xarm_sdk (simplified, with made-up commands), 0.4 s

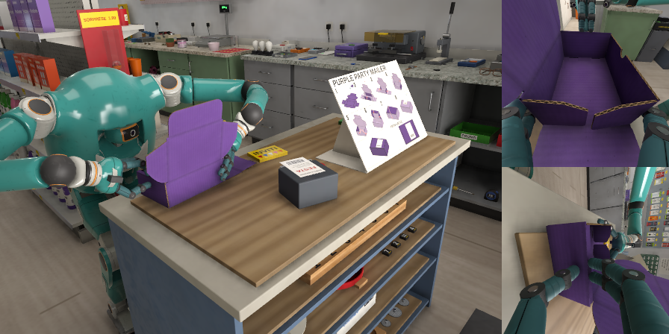R 519 -98 85, -10 90 -43, -3 43 90, 12, tips 0 -17 146, 12 12 146, -12 12 146. L 506 100 47, 3 -86 -52, -100 -4 0, 126, tips 0 84 140, 12 -79 144, -12 -75 146. Base. Camera 1403 -489 513, -69 59 -41, 67 74 -5
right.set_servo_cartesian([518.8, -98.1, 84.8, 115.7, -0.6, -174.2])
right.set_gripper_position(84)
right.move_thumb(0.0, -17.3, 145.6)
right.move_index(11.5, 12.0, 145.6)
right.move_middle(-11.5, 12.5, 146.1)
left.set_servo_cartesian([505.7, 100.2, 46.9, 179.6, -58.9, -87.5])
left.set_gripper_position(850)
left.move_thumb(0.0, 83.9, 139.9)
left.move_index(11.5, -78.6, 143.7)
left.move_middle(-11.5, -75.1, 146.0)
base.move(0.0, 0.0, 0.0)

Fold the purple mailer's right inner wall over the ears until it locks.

right.set_servo_cartesian([518.9, -99.6, 79.7, 116.7, -1.1, -174.1])
right.set_gripper_position(0)
right.move_thumb(0.0, -17.6, 145.0)
right.move_index(11.5, 3.2, 142.0)
right.move_middle(-11.5, 0.5, 140.9)
left.set_servo_cartesian([506.5, 100.3, 46.3, 179.6, -58.8, -87.5])
left.move_thumb(0.0, 88.7, 137.1)
left.move_index(11.5, -86.3, 138.9)
left.move_middle(-11.5, -87.0, 139.0)
